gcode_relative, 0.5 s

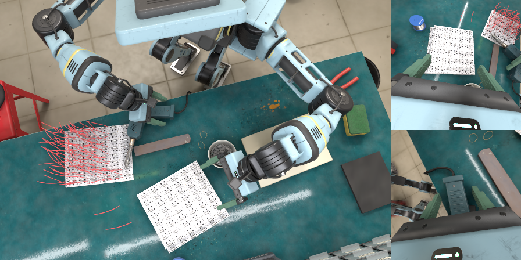R 490 117 20, -27 51 -82, 88 47 0, 74. L 623 380 128, 57 -43 -70, -61 -80 -1, 110. Camera 688 361 1050, -19 -11 -98, -50 86 0

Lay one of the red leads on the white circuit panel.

T1 G91 G1 X0.9 Y0.1 Z0.4 A0.0 B0.0 C0.0 S17.1
